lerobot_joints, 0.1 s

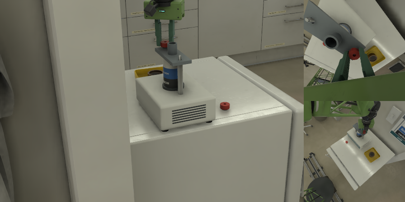R joints 9 45 79 0 56 130, 976 -151 193, 0 0 -100, 66 -75 0, 27. Torso joints 664. Base. Camera 1713 962 627, -47 -78 -42, -84 54 -4
{"j1.pos": 9.4, "j2.pos": 44.8, "j3.pos": 78.9, "j4.pos": 0.0, "j5.pos": 56.1, "j6.pos": 129.6, "grip.pos": 26, "t1.pos": 663.7, "forward.pos": 0.0, "left.pos": 0.0, "turn_left.pos": 0.0}

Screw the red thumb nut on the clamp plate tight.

{"j1.pos": 9.4, "j2.pos": 44.8, "j3.pos": 79.0, "j4.pos": -0.1, "j5.pos": 56.1, "j6.pos": 149.6, "grip.pos": 16, "t1.pos": 663.8, "forward.pos": 0.0, "left.pos": 0.1, "turn_left.pos": 0.0}
